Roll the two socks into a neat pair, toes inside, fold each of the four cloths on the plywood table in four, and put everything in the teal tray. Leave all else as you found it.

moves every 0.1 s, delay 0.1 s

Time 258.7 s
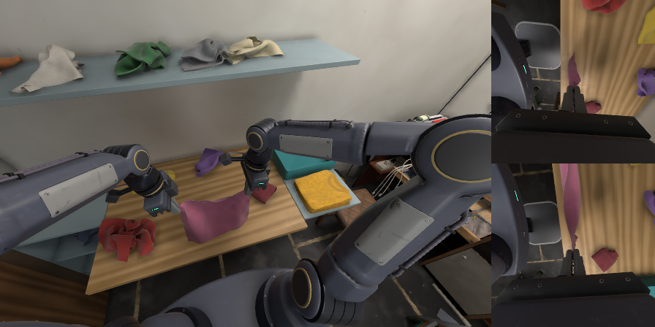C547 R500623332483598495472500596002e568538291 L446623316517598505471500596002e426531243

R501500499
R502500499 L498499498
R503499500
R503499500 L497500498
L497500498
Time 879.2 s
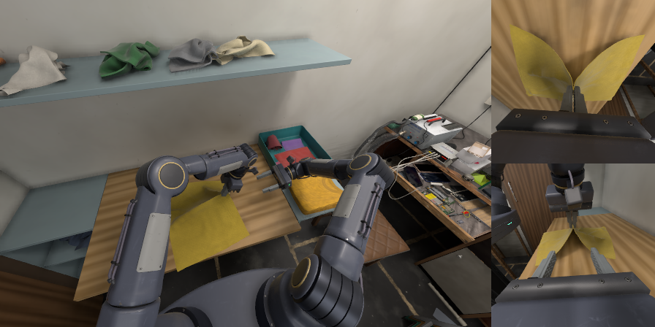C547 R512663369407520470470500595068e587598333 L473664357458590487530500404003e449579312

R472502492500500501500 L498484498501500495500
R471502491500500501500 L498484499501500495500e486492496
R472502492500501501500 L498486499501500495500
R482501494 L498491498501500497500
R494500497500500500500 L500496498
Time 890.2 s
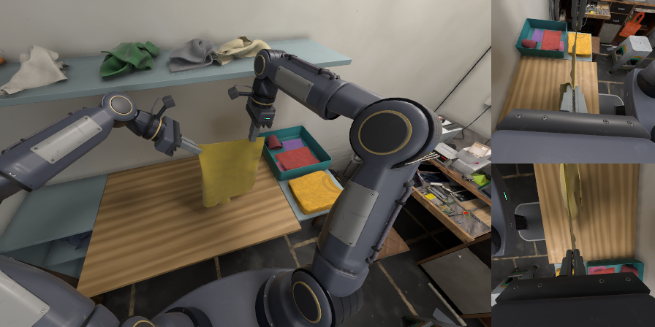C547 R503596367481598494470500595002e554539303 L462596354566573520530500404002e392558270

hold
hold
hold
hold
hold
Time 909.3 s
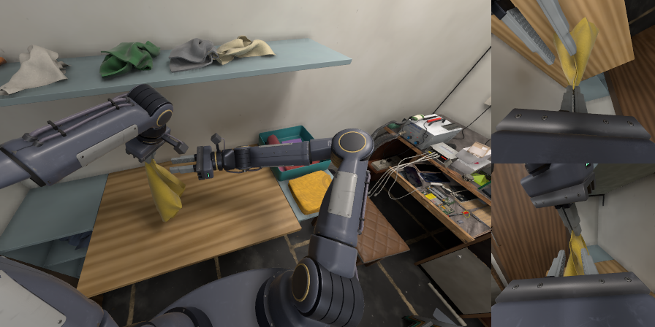C547 R438605345401500484484500599031e568579337 L423599345457588518462500408002e413541265

hold
hold
hold
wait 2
R499499498500500500497
R497499498
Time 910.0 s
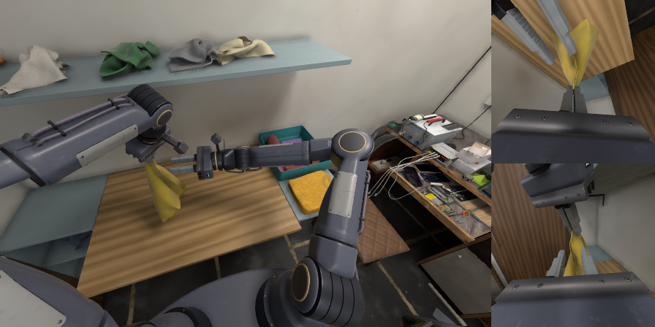C547 R438605345401500484484500599031e568579337 L423599345457588518462500408002e413541265

R495499498
R494499498500500500496
R494499498
R495499498
R495499498
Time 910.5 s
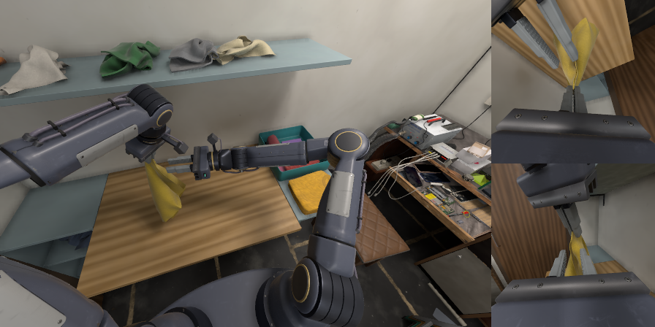C547 R435605344401500484484500599027e566580338 L423599345457588518462500408002e413541265

R494499497
R494499497
R495499498
R495498498
R494498498
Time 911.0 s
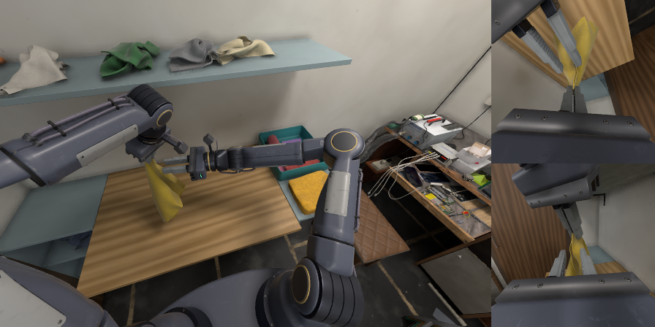C547 R433605344401500484484500599027e564581339 L423599345457588518462500408002e413541265

R494499498
R495499498
R495499498
R494499497
R494499497
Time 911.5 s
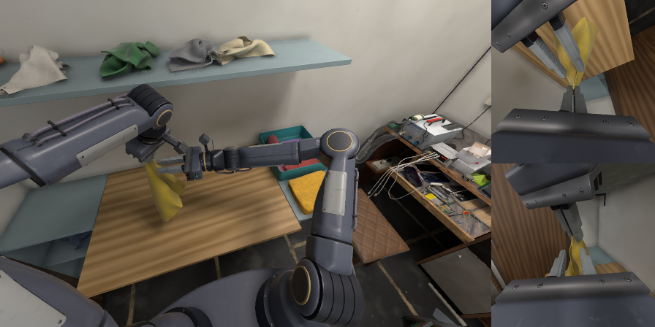C547 R429604343401501484484500599027e561581340 L423599345457588518462500408002e413541265

R495499498
R495499498
R495499498
R494499498
R494499499
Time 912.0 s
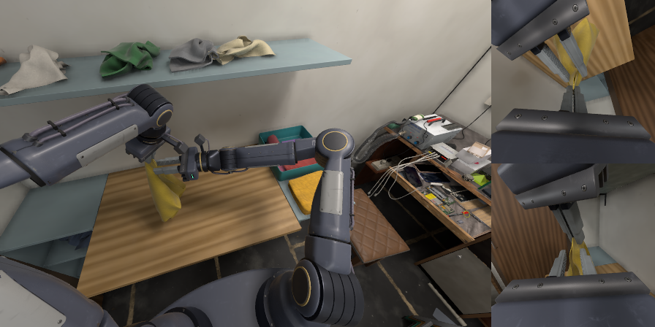C547 R426604343401501484484501599027e559582341 L423599345457588518462500408002e413541265

R494499498
R496499498
hold
R500500499
hold
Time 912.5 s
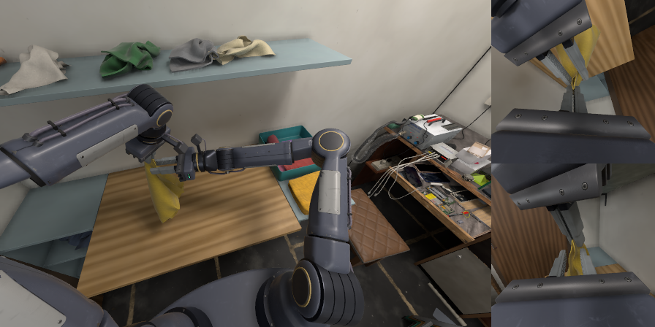C547 R424604342401500484484500599027e557583341 L423599345457588518462500408002e413541265

hold
hold
hold
hold
hold
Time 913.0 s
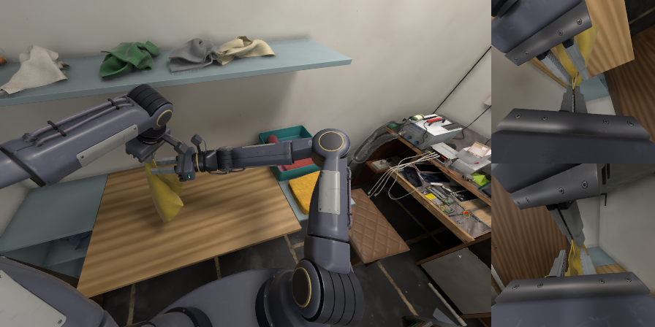C547 R424604342401500484484501599027e557583341 L423599345457588518462500408002e413541265

hold
hold
hold
hold
hold
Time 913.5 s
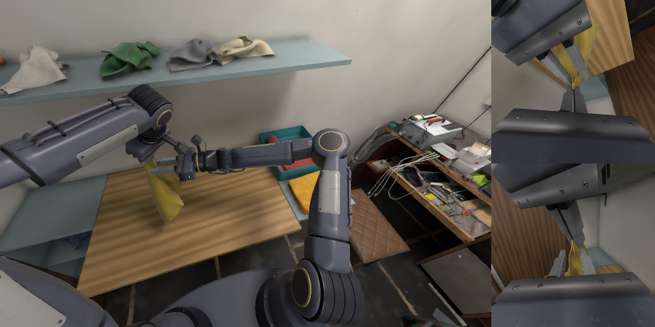C547 R424604342401500484484500599027e557583341 L423599345457588518462500408002e413541265

hold
hold
hold
hold
hold
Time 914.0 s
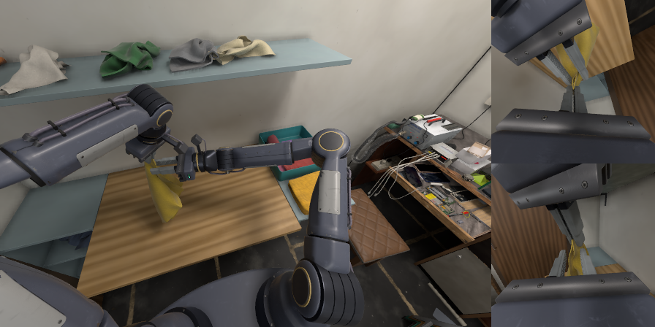C547 R424604342401500484484500599027e557583341 L423599345457588518462500408002e413541265

hold
hold
hold
R500499499501500500492 L501499498500499500500
L500499497500494500500
R500499499500500500484 L500499497500487500500
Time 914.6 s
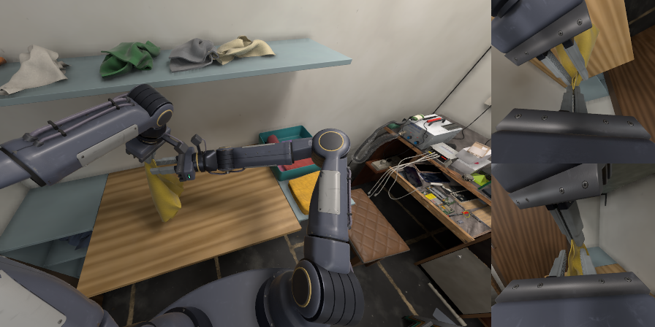C547 R424604343401501484484500599027e557583342 L423599345456588516465500406002e413541266

L500500497500484500500
L500500497500485500500
L500499497500490500500
hold
hold
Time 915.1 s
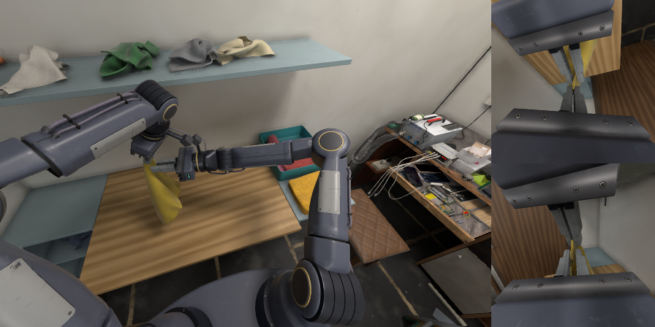C547 R424604342401501484484500599011e557583341 L423599344454588507485499401002e415542270

R500499498500500500495
R500500499500500500495
R501500499500500501495
hold
R500499497
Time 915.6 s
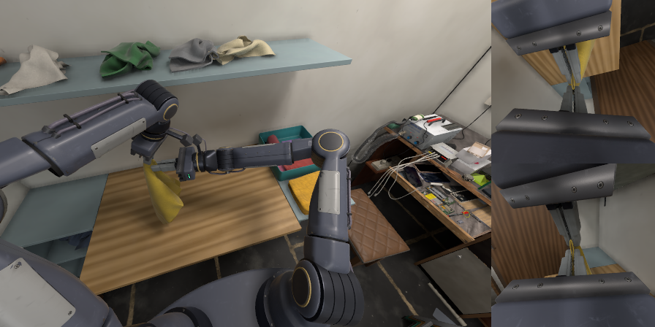C547 R424604343401500484484500599005e557584342 L423599344454589506485499401002e415542270

hold
hold
hold
hold
hold
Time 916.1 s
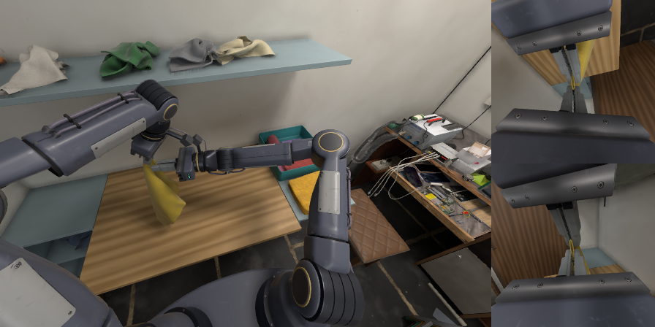C547 R424604343401500484484500599005e557584342 L423599344454589506485499401002e415542270

hold
hold
hold
hold
hold
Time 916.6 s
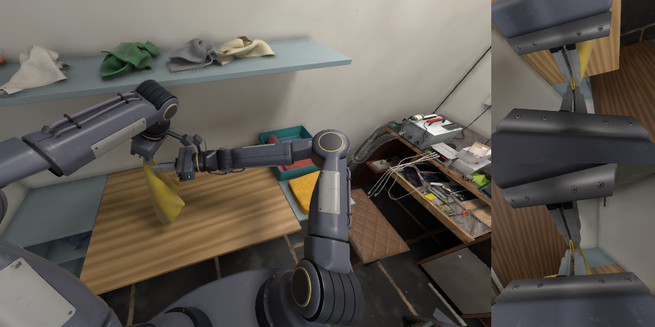C547 R424604343401500484484500599005e557584342 L423599344454589506485499401002e415542270

hold
hold
hold
hold
hold
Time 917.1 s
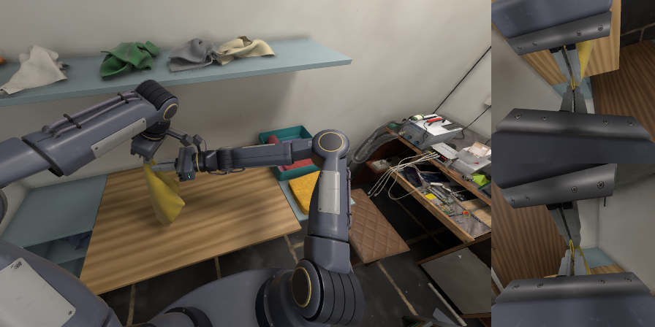C547 R424604343401500484484500599005e557584342 L423599344454589506485499401002e415542270

hold
hold
hold
hold
hold
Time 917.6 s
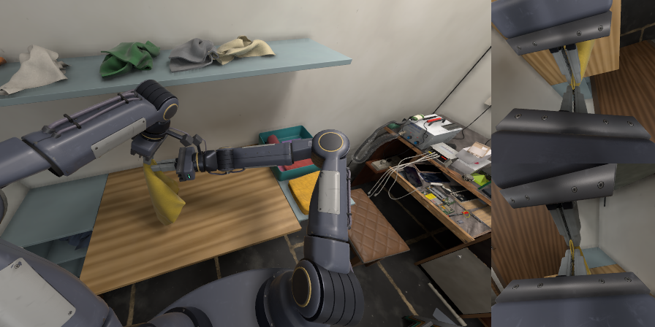C547 R424604343401500484484500599005e557584342 L423599344454589506485499401002e415542270

hold
hold
hold
hold
hold
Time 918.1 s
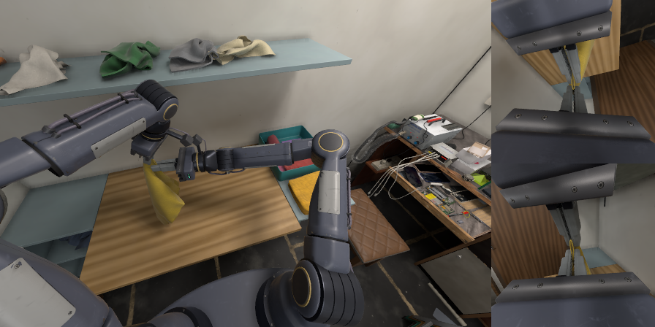C547 R424604343401500484484500599005e557584342 L423599344454589506485499401002e415542270

hold
hold
hold
hold
hold
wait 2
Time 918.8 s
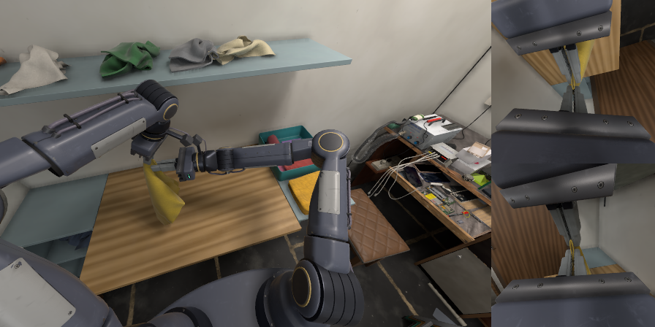C547 R424604343401500484484500599005e557584342 L423599344454589506485499401002e415542270

hold
hold
hold
hold
hold
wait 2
